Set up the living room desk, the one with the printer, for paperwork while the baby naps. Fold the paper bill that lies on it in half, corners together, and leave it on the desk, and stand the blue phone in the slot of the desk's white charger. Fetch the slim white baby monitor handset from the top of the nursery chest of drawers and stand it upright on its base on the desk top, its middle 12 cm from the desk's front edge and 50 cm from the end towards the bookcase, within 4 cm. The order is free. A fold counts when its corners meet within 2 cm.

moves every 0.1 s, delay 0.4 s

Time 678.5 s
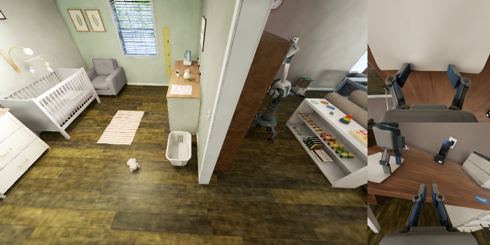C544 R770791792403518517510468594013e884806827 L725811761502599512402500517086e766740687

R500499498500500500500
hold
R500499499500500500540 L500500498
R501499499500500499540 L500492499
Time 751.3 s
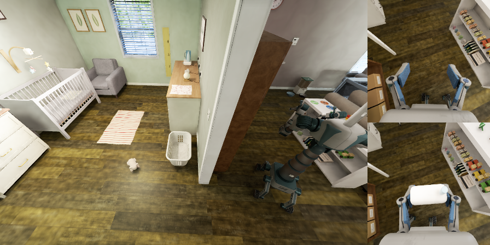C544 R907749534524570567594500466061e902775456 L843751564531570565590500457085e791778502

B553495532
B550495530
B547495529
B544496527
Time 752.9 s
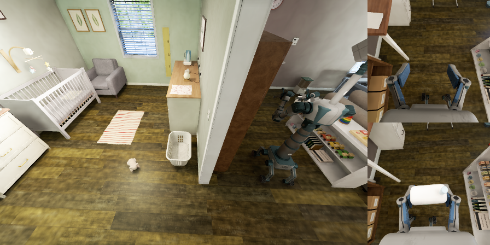C544 R898749630501570572600500499061e919775551 L828751638508570571599500489085e800778560

hold
B502499502
B506497505
B512495510
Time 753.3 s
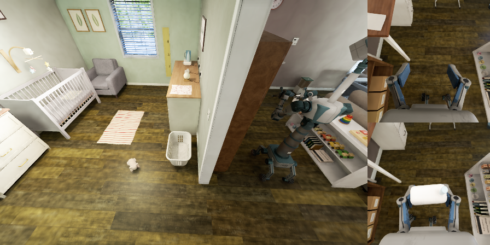C544 R896749638499570572600500502061e919775559 L825751644506570571600500492085e799778564

B518492515
B523489519
B528487523
B533486527
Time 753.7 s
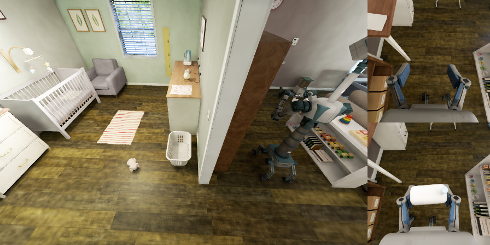C544 R896748639498570572600500503061e920775561 L825751644505570572600500493085e800778566

B537484531
B542482535
B546480538
B550479541
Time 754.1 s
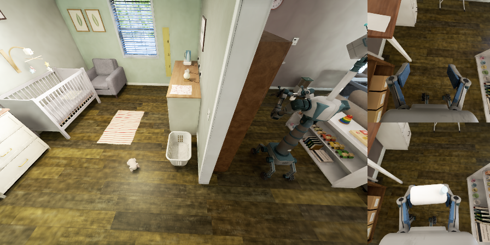C544 R893748652494570571600500508061e922775574 L822751653501570572600500498085e802778572

B553478544
B557476547
B559475549
B562474551
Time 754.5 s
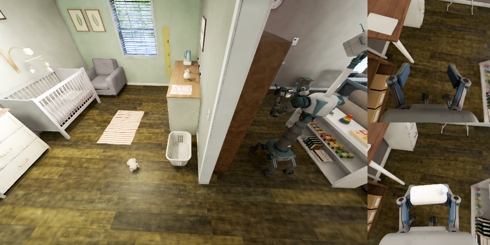C544 R887748672487570570598500519061e923775598 L816751666494570571600500509085e804778584

B564474552
B566473554
B567472555
B567472556
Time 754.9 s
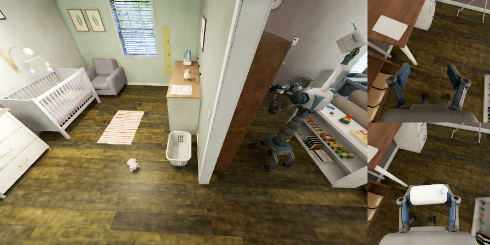C544 R875748700477570568595500532061e922775631 L806751683484570570597500523085e806778600

B568472556
B568472556
B568472555
B567473555
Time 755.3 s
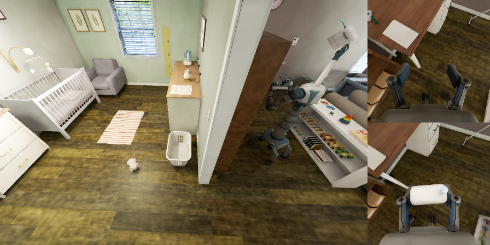C544 R857749729466570563588500547061e914775669 L792751701473570566592500538085e805778619

B565473554
B563474552
B561475550
B559476548
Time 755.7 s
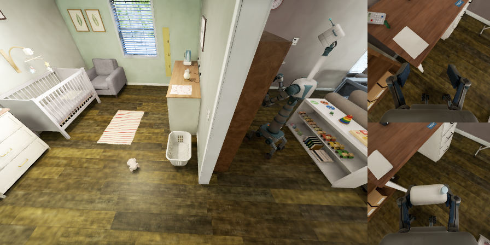C544 R837749753457570557580500560061e900775706 L776751716463570561586500552085e801778638

B555476546
B552478544
B549479540
B545481537
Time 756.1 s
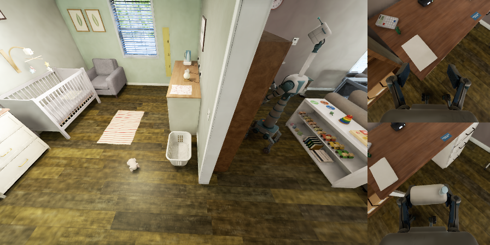C544 R808749777447570549568500573061e881775738 L754751729453570554575500566085e793778655

B540483534
B535485530
B531486525
B526488521
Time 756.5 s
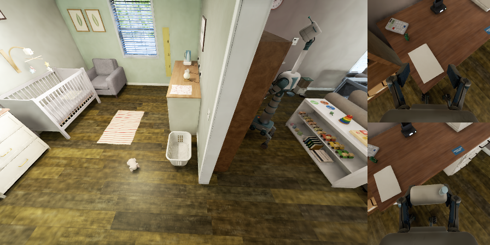C544 R783749791441570541558500582061e861775762 L737751737446570547565500576085e786778669

B521490518
B516493514
B511495509
hold
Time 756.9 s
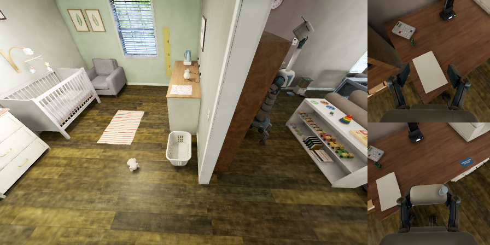C544 R765749799438570535550500587061e845775777 L724751740442570542558500581085e779778677

hold
hold
hold
hold
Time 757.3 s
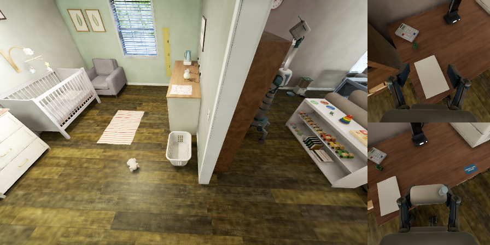C544 R757749802436570533546500589061e838775784 L718751742440570539555500584085e776778681

hold
hold
hold
R494506509
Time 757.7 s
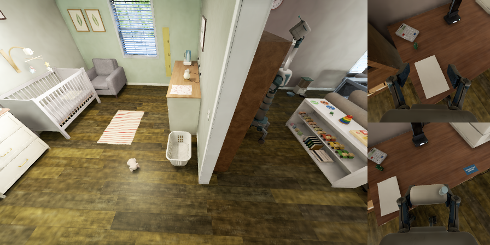C544 R757748801436570533546500589061e838775784 L718751742440570539554500584085e776778681

R487514520
R482520528500499500500
R480523531
R479524532
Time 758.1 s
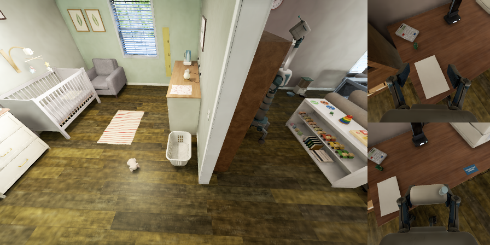C544 R757749802436570533546500589061e838775784 L718751742440570539555500584085e776778681

R479524532501499501500
R479524533
R479524533
R479524532500499501500
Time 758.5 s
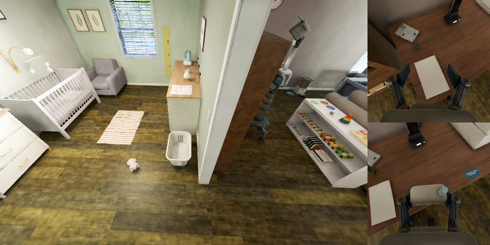C544 R750756811437570532545500589061e840775787 L718751742440570539555500584085e776778681

R479524532
R480523531
R482524527
R488524518
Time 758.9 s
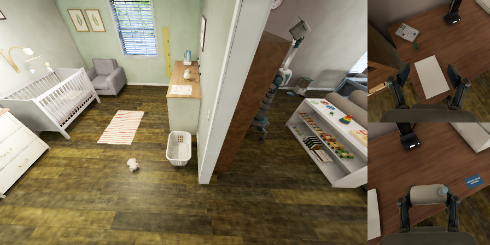C544 R740767825436570532544500590061e839773791 L718751742440570539555500584085e776778681

R493523509
R497521503
R500518500
R501514498
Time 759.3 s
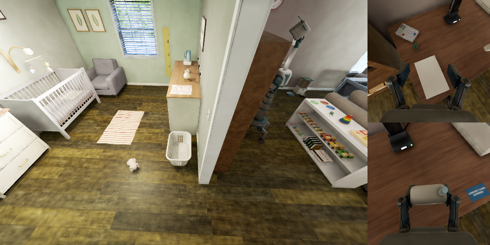C544 R729780840436570531544500590061e834768794 L718751742440570539554500584085e776778681

R501510498
R501507499
R501505499
hold
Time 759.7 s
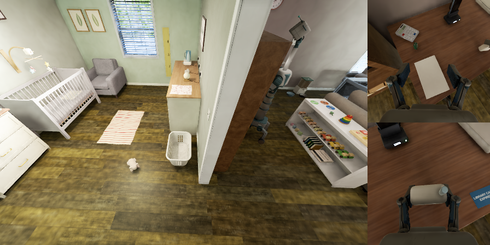C544 R727789843435570531544500590061e834768794 L718751742440570539555500584085e776778681

R501503499
hold
hold
R501501499500500500531
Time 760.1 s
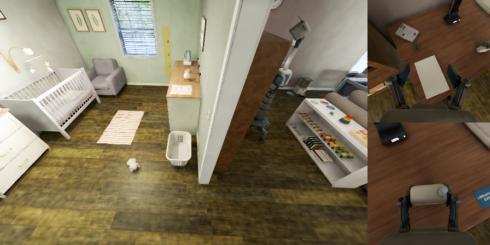C544 R727794843435569531544500590061e834769793 L718751742440570539555500584085e776778681

R501499499
R501498499
hold
hold
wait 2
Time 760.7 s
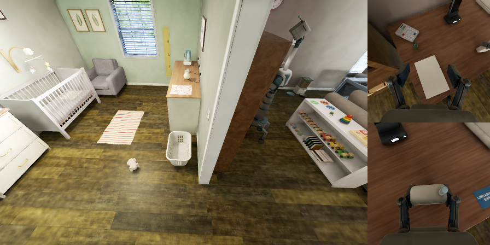C544 R727794843435569531544500590061e835769793 L718751742440570539555500584085e776778681

hold
hold
R508495496
R515491492
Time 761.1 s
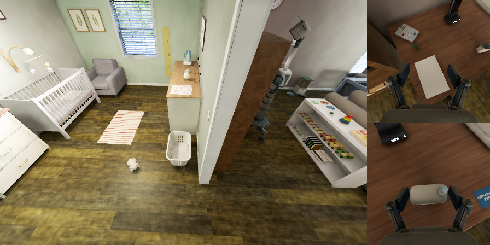C544 R727794843435570531544500590092e835769793 L718751742440570539555500584085e776778681

R520489490
R523487488
R526485487
R528482486
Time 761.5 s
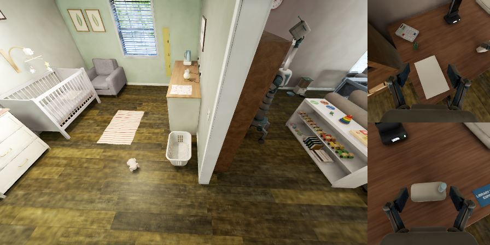C544 R729793842435569531544500590092e836770793 L718751742440570539555500584085e776778681

R530478485
R531475484500500500500
R528476485
R523480487
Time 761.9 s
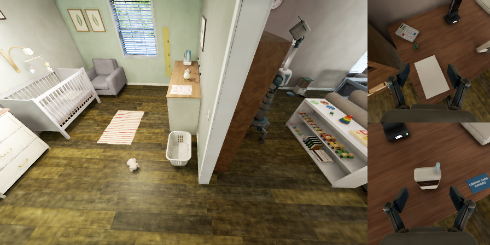C544 R740787837435569532544500590092e844775792 L718751742440570539555500584085e776778681

R514488493
hold
hold
hold
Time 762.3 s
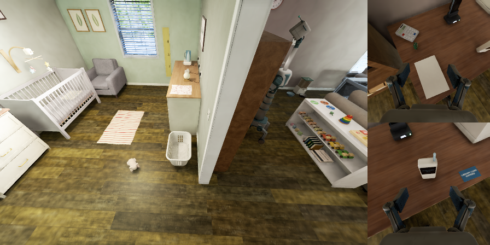C544 R751779832435569532543500590092e853778791 L718751742440570539555500584085e776778681

hold
hold
hold
R500498498
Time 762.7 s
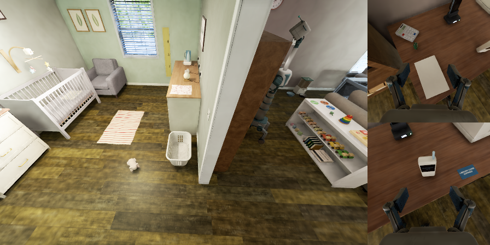C544 R754776831435569531543500590092e855779791 L718751742440570539555500584085e776778681

hold
hold
hold
hold
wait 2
